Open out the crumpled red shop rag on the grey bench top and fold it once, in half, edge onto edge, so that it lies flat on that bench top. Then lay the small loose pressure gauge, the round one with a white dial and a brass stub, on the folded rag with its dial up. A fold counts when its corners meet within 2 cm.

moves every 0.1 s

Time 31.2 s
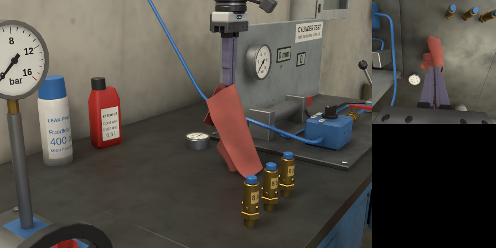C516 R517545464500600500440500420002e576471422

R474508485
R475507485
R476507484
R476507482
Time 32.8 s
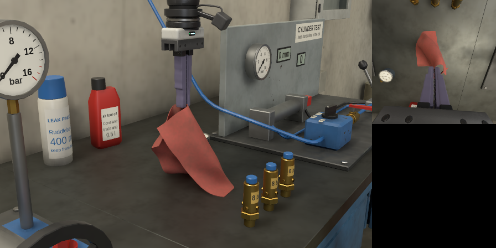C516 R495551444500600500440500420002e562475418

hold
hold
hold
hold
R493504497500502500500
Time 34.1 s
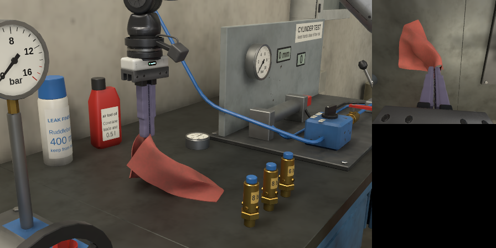C516 R477564435500600500428500430002e547484417

R487512494
R493506497500502500500
R498501499
hold
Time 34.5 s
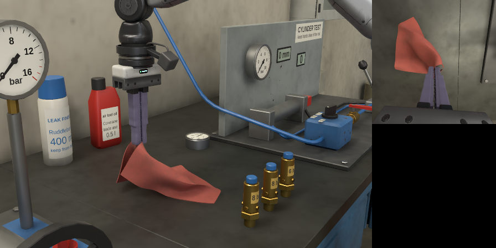C516 R474566433500600500426500432002e543487417

hold
hold
hold
hold
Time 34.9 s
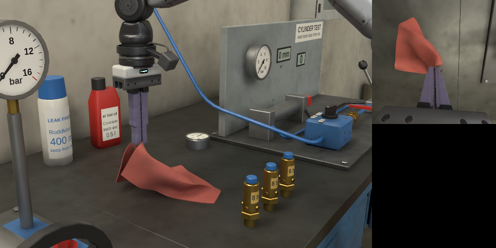C516 R474566433500600500426500432002e543487417

hold
hold
hold
hold
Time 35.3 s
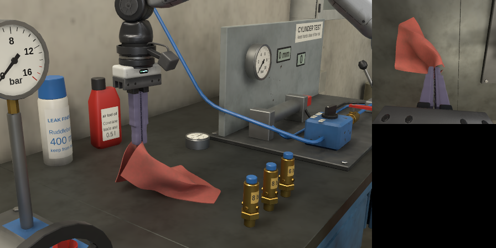C516 R474566433500600500426500432002e543487417

hold
hold
hold
hold
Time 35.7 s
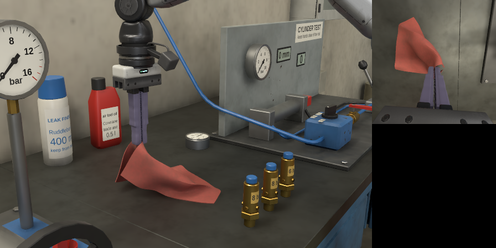C516 R474566433500600500426500432002e543487417

hold
hold
hold
R500507505500497500500
R499514511500495500500
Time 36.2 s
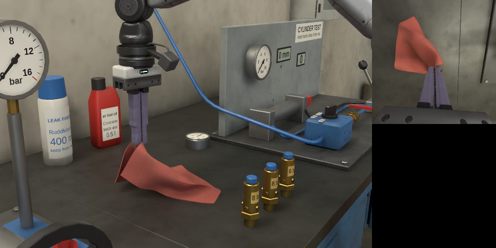C516 R474567434500600500428500431002e543487417

R499519513500495500500
R500520512500495500500
R500520510500496500500
R499517506500497500500
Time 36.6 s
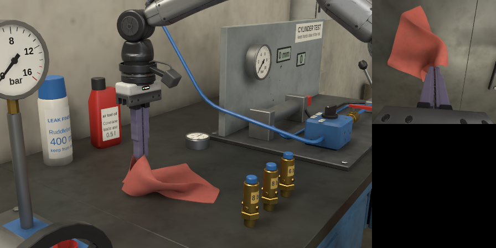C516 R474576440500600500433500426002e540491420

R499510503
hold
hold
hold
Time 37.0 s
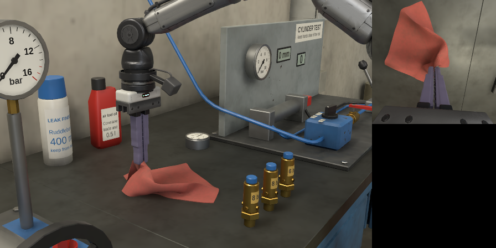C516 R474578440500600500434500425002e540492421

R500500500
hold
hold
hold
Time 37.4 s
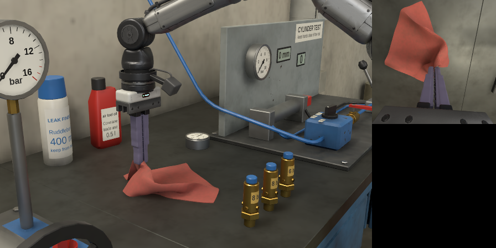C516 R474578440500600500434500425002e540492421

hold
R498506500
R496511501500500500514
hold
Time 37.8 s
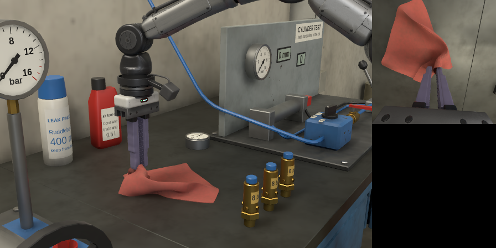C516 R473581440500600500434500425010e538493421

R499502500
hold
R500499500
R501491500
R501481500
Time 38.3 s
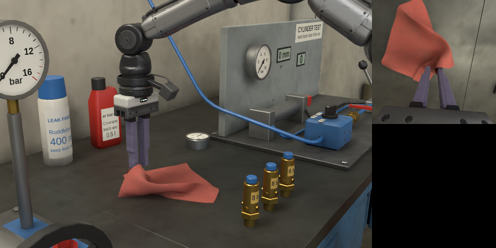C516 R473580440500600500434500425016e539493421

R506473496500498500497
R514470492500496500500
R526483485500493500493
R537500478500489500490
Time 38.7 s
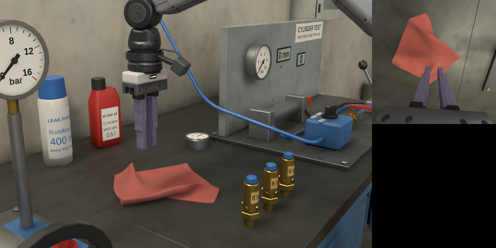C516 R479569437500600500439500421016e546485418

R539508476500488500500
R536509478500489500500
R528507483500492499495
R519504489500495499500
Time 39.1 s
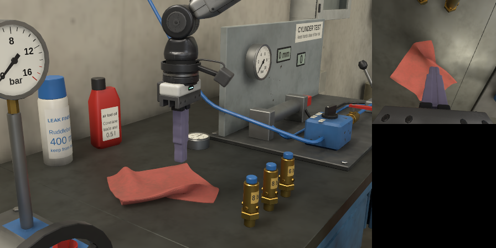C516 R495573428500600500452500412000e559478413

R510502495
hold
hold
hold
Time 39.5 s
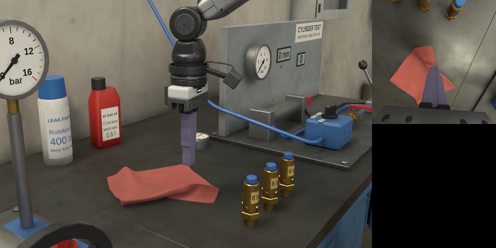C516 R497573426500600500454500411000e561477412

R502509502e496498502
R505519504
R507528505
R507532505
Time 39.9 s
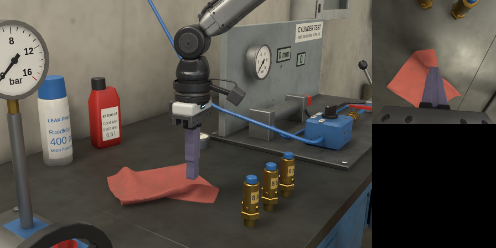C516 R499583428500600500454500411000e558478413

R505530503
R502525501
R500515499500499500500
R500506498
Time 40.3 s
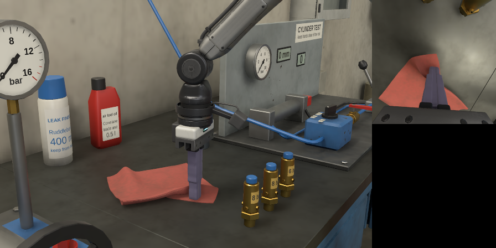C516 R500592428500600500455500411000e554481415

R501502494500496500500
R503501489500492500500
R504501483500488500500
R505501479500485500500
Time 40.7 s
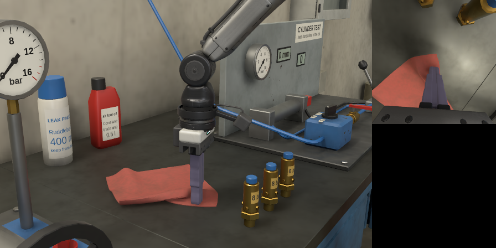C516 R501592423500600500467500405000e555481413

R505501476500484500500
R505501475499483500500
R505501475499482499500
R505500475500482499500
